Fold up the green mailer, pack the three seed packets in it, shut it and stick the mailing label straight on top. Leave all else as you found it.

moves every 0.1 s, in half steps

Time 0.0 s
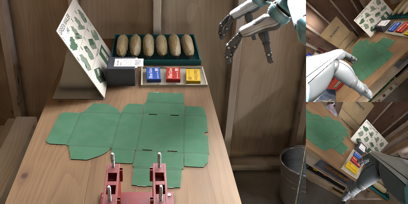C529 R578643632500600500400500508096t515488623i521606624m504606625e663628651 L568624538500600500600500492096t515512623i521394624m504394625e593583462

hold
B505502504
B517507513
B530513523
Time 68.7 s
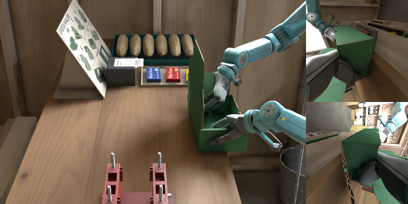C529 R540688575427568495506499400000t512539622i521552625m504551624e624650649 L544684521422562491508495400005t511464623i520445624m504443622e616636441

L495514494
hold
L495514496
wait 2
R499512504t503512496i500492496m501496498
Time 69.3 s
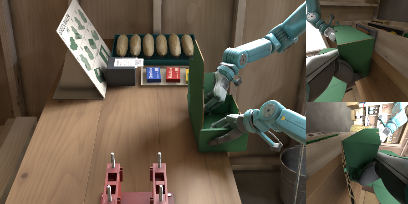C529 R540688575427568495506499400000t512539622i521552625m504551624e624650649 L544684521422561490508494400005t512463623i521444624m504443622e616636441

R500508503t499500500i500499500m500499500
R500500503501498498500t500499500i500501500m500501500
R502492504500498497500
R500476503496498489500i500501500
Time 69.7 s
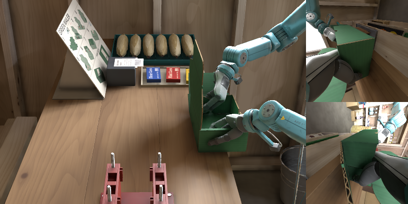C529 R541686575428570495507499400001t512537623i521553625m504553625e624650650 L543684521422562491508494400005t512463623i521444624m504443622e616636441

R502464501495498481500
R500456500495498474500t501495500i500507500m500508500
R502450501495498471500t501496500i500505500
R504440505493496470500t502490501i500510500m500511501
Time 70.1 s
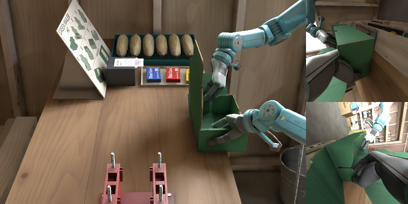C529 R542676576443582490508494400011t513533623i521559625m504560625e618645652 L543684521422561491507494400004t512463623i521444624m504443622e616636441

R504434511493496470500t502495501i500505500m500504501
R504438518493498470500t502492501i500508500m500507500
R503446525493498470500t501497500i500504500m500503500
R503456538493498467500t500492500i500508500m500508500
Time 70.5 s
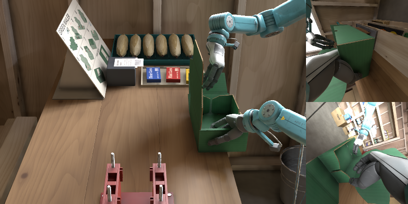C529 R545664580462591485508487401026t515525624i521567625m504567625e611638655 L543684521422561491507494400004t512463623i521444624m504443622e616636441

R502464552494498465500t500498500i500503500m500502500 Lt504480492i499515494m500502500
R501474567494498468500t500493500i500507500m500507500
R499482577492498471500t500498500i500503500m500503500
R494492589488498473500t500495500i500505500m500506500
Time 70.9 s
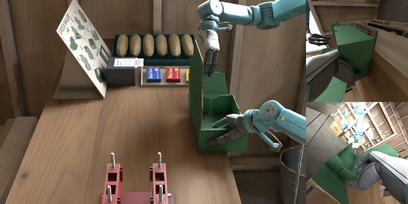C529 R546659595484596479505480402038t515520624i521573625m504573625e610632659 L544684521422562491507494400004t512463623i521444625m504443623e616636441

R491502597483496477500t500498500i500502500m500502500
R490512598479496481500t501497500i500503500m500503500
R489520593475496486500m500501500
R492518569480498490500i500501500
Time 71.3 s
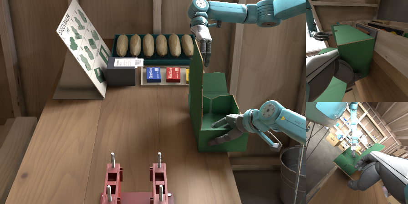C529 R545661614497593463505463407044t515517624i521577625m504576625e611630661 L544684521422562491507494400004t512463623i521444625m504443623e616635441

R494514544486498495500
R497508520
hold
hold
hold
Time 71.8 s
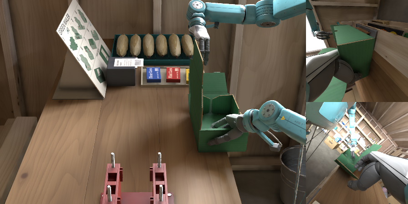C529 R545662618498591459505459409045t515517624i521577625m504576625e610630661 L544684521422562491507494400004t512463623i521444625m504443623e616636441

R498516509493500499500
R500534520486502499500i500501500m500501500
R501558521480502500500
R501570511478502498500t500498500i500502500m500502500
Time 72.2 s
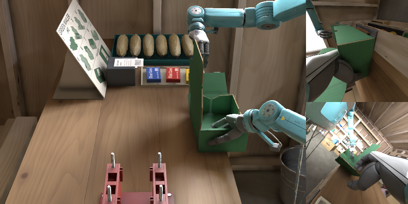C529 R545666620498588453504453412045t515517624i521577625m504577625e610632659 L544684521422562491507494400004t512463623i521444625m504443623e616635441

R500558480m500502500
R498530453t500497500i500502500m500502500
R498490443506500499500 Li499516493m501503498
R498464440511500499500t500498500i500502500m500505501
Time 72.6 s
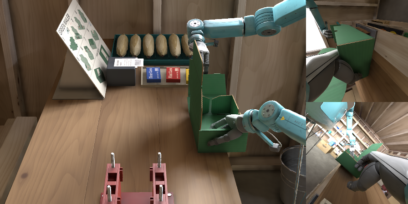C529 R545674614498584446503446416049t515514624i521579625m504577625e610636655 L543684521422562490508494400004t512463623i520445624m504443623e616635441

R495454435523500500500t500498500i500502500m500505501
R492460428532500502500i500502500m500505500
R490470424538500504500t500497500i500503500m500505500
R489480426538500504500m500504500e471478492 Lm500501500
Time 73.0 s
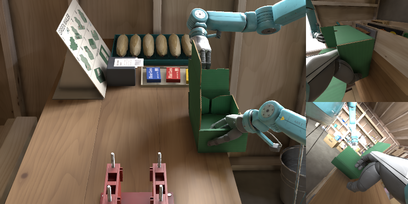C529 R544666602498592461504461408054t515512624i521581625m504583625e609635656 L543684521422562490508494400004t511463623i519445624m505444622e616635441

R492492425535502507500t500497500i500503500m500505500
R495500425531502509500
R499502426524502511500t500497500i500503500m500504500
R501504430516502515500
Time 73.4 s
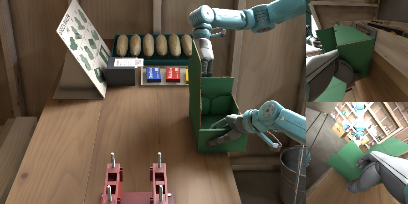C529 R543665587492599485504486401061t515509624i521584625m504587625e602632651 L543684521422562490508494400005t511463623i519445624m505443623e616635441

R505508438508502516500
R506512446502502517500t500500501i500501500m499500500
R505524458498502522500
R503534470498502526500t500503500i500501500m500498500
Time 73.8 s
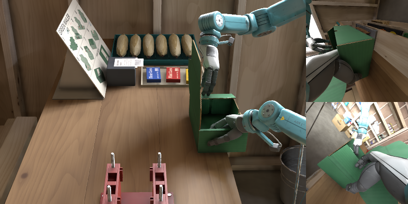C529 R544667574478597491504492400063t515508625i521583625m504588625e603636648 L543684521422562490508494400005t511463623i519445624m505443623e616635441

R503544480501502531500t500501500i500500501m501500500
R501548488504502534500t500506500i500495500m501498500
R499544494507500530500t501514499i500488499m500495500
R497538498509500527500t501516498i500488498m500494499
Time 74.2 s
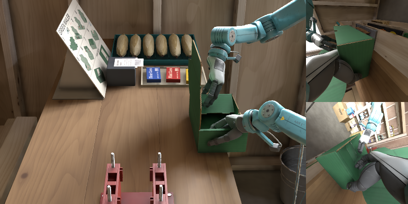C529 R543676571456590493504495400052t515515625i521578625m504586625e609641649 L543684521422562490508494400005t511463623i519445624m505443623e616635441

R493532502513500525500t501522496i500484498m500490499 Lm500502499
R493528502514500524500t501514497i500490498m500494499
R493520502514500521500i500493499m500496500
R494516501514500518500t502514498i500492499m500494500
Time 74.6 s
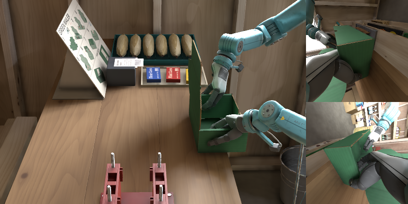C529 R542680572441581502504505400034t515524623i521568624m504577624e613644649 L543684521422562490508494400004t511463623i519445624m505443622e616635441

R493514502511498516500
R493512502506498512500t501515497i500492499m500494499
R493508502503498512500t502514496
R493508502501498511500
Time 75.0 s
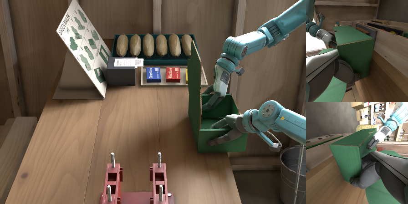C529 R541681573432573506504511401023t515529623i521562624m504570624e615645649 L543684521422562490508494401005t511464623i519445624m505444622e616635441

R495508504500500510500t502511497i499496499 L500514500
R494506505498500509500t502518495i499490497m500495499
R491506508494500511500t502520494i499487496m500494499
R490504510489500511500t503521493i499486496m500494499
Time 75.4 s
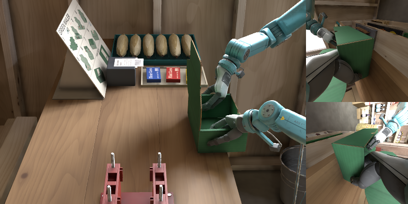C529 R540681574427568503504510401019t515531622i521563624m504566623e618646650 L543684521422562490508494401005t511464623i519445624m505444622e616635441

R491502511485500509500i499484495
R493500509483500509500t504520494i500482495m500497500
R492498507484500508500t504519494i500481494m500497500
R492498507484500505500t504520493i499479493m500497500
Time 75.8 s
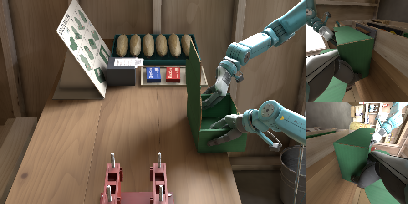C529 R540681575423563496505499400014t515534623i522564625m504562622e622646654 L543684521422562490508494401005t511464623i519445624m505444622e616635441

R492498507486502502500i498478492m500496499
R492496507487502500500
R492496507487502500500
R492496507490502500500
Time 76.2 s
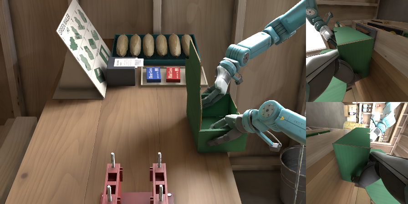C529 R540680575422561489504488401013t514534623i522563625m504562623e623645656 L543684521422562490508494401005t511464623i519445624m505444622e615635441

R494496505493502499500
R494496505494500501500
R495502504504500501500t506520493m500495498
R495508504517500501500
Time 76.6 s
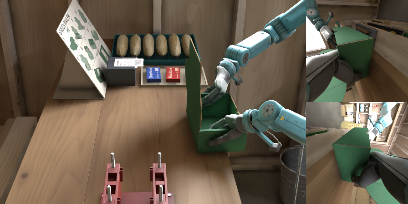C529 R540680575422561488505486401012t514535622i522561625m504562623e623644656 L543684521422562490508494401005t511464623i519445624m505444622e615635441

R496514499527502501500
R494518498530502500500t505516494i498483493m500497499
R496524499523500500500t505519493i498482493m500497499
R496532502514500498500
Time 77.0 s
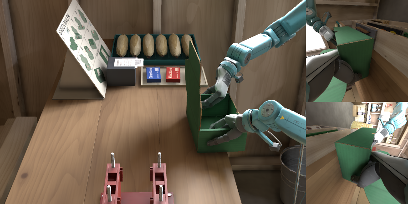C529 R539681575421561498504502400010t515534623i520560624m504559622e622647652 L543684521422562489509494401005t511464623i519445624m505444622e615636441

R495540504t503522492i500483494m500499500
R495546504
R496544505
R496534505
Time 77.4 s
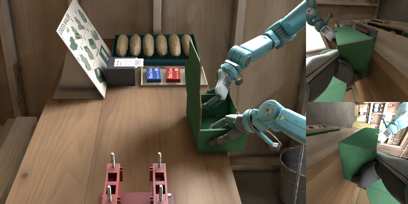C529 R539684574420560499505504400011t511533623i520560625m504559622e622647651 L543684521422562489509494401005t511464623i519445624m505444622e615636441

R496522505 L498510499
R494510505 L493508499
R482508507504502495500 L476506502500504500500
R467508507 L456506501500506500500
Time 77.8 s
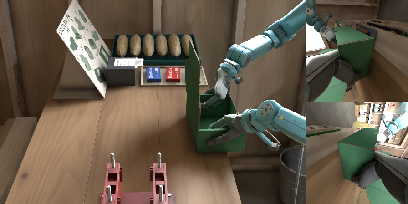C529 R539683575421561500504505400010t513534623i520560625m504559623e621647652 L541684521422562490508494401005t512464623i519445624m505444622e614635441

R451508508502504497500 L444508504e461480515
R445508508501506498500 L444508504500506500500
R450508506t504522491i499481493m500496499 L451506505500506500500
R461506505501502498500 L464506505
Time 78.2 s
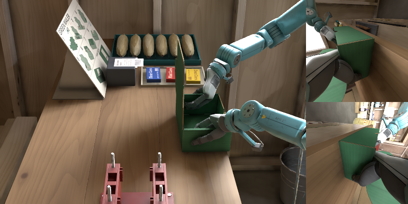C529 R529683576421561503501506400005t513538622i520557624m504558622e615645649 L530684522422562492505494400005t512464623i519445624m505444622e606631445

R476506504 L479506504
hold
hold
hold
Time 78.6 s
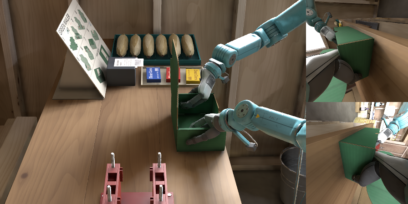C529 R526683577421561503501506400004t513538622i518556624m504558622e613645648 L528684522422562492505494400005t512464623i519445624m505444622e604630446

R491506498t504518493i502484494
R487506497498500499500t503515495i502487495m500499500
R487506497498498499500t502511497i501490497m500501501
R488506499500496500500t501507498i499494498
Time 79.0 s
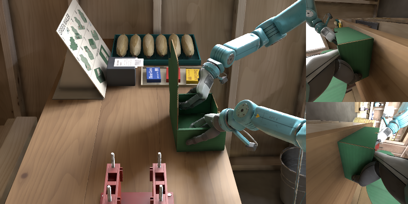C529 R525683576421561502501505400005t513537623i521556625m504558623e612644648 L527684522422562492505493400005t512464623i519445624m505444622e604630446

R488506499501496498500t500503499i499498499
R491506498504496498500t500501499i500500499m500499499
R494500498508498499500t500500499i500501500m500500499 L503508502502504501500
R497492498513498500500
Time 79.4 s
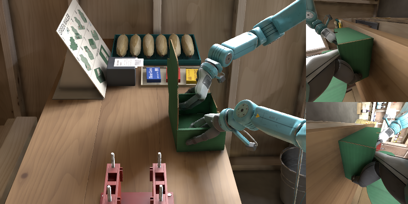C529 R523683576421561503504510401008t513535623i521558625m504558622e610643647 L527684522422562492505494400005t512464623i519445624m505444622e604630446

R498488496510500500500t500500499i500501500m500502500
R498490499501500498500t502496502i500502501m500503503
R499494502486500499500t502500501i500499500m500504503
R499496504476500499500t502507499i500495499m500501501
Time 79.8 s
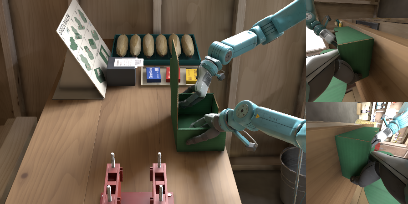C529 R523681576421562500504506400013t515532624i521558625m504562625e609642648 L528684522422562493504494400005t512464623i519445624m505444622e604630446

R500498503473500499500t502515495i500490496m500497498 Lt504477491i501518493m499504499
R499498502476500499500
R500498500483500499500t502520492i499488495m500495498 Li499516493
R500496500487500500500t503522491i499487494m501495498 Li497513494m500502499
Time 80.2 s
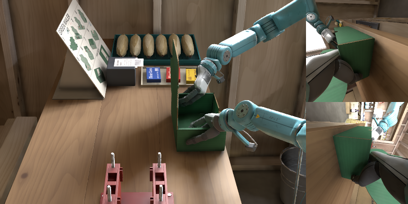C529 R523681576422562491504491401005t515537623i521555624m504558623e611640651 L527684522421562493504494400004t512464623i521445625m504445622e604630446

R498496499488500499500i499486494
R498496499490500500500i498485494m500495499 Li499516493m500501499
R500498497492500501500e503498502 Li498515494
R500498500493500499500m500495498
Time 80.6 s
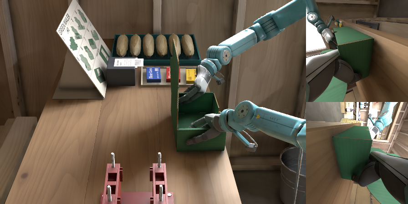C529 R523680576422561488503484401005t514537623i520555624m504558624e611639652 L528684522422562493504494400004t512464623i520445625m503444622e605630446

L502508501t503477491i499517493
hold
hold
Li502519491
R498500499
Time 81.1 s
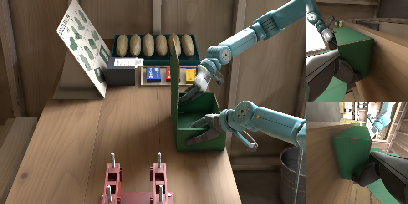C529 R523680576422561487503483402005t513537623i519555624m504558624e611639653 L528684522422562493504494400004t511464623i517445625m503444622e604630446

R500502497507498501500
R500506497514498501500
R501510496522500502500
R499514494527500501500
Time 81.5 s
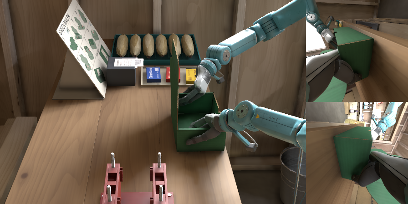C529 R523681576422561492504492400004t514537623i519555624m504557623e611640651 L528684522422562493504494400004t511464623i518446625m503444622e604630446

R499516494524500501500
R500520497518500499500
R501528498511502499500
R501534498t506522491
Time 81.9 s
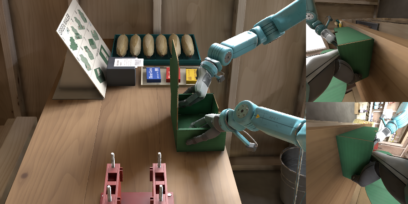C529 R523682576420561500504505400004t513536623i518555624m504556622e610642648 L528684522422562493504494400004t511464623i518446625m503444622e604630446

R500540500502500497500t505523491
R500544500
R502538501
R502534501 Lt503476490m500501500
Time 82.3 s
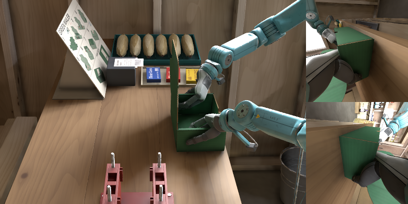C529 R523684576420560500503505400004t511536623i518554624m504555622e610643647 L528684522422562493504494400004t511464623i518446625m503444622e604630446

R502520501 L500508503
R503508500 L500508503499504502500
R512504501501502498500 L503506502499508502500
R519504505501506498500 L505506504499508502500
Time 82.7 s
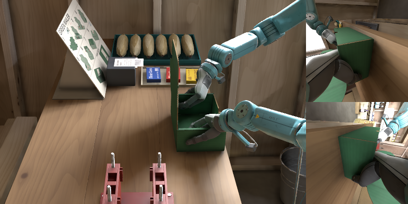C529 R523683576421561501503506400004t511536623i518555624m504556623e611643648 L528684522422562493503494400005t510464623i518446625m503444623e604629445

R516504505501506498500
L502506504502504501500
Rt505522492
hold
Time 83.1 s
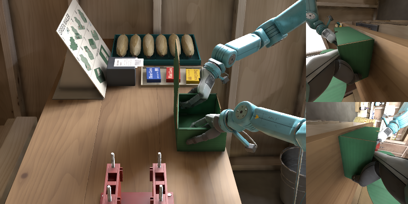C529 R525683577421562504500506400004t512537623i518556625m504556623e613644648 L528684523422562496501494400004t510464623i518446625m503444623e604628445

L502506501499502502500 B501500500
B509497500
L500506503 B523491500
B537486500
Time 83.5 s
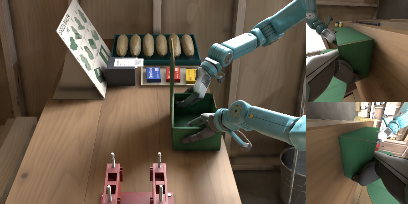C529 R520683579421562504500506400004t512537623i518556625m504556623e609645649 L522684525422562496501494400004t510464623i518446625m503444623e599628447

Rt504521491i501484493 B545484500
B545484500
B538486500
B525490500
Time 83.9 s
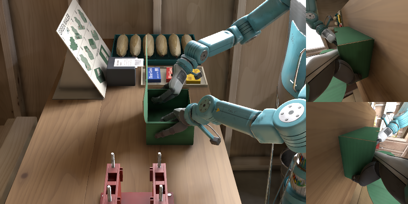C529 R502683585421562504500506400004t512537623i518556625m504556623e590644656 L505684531422563496501494400004t510464623i518446625m503444623e580628454

B510496500
hold
hold
hold
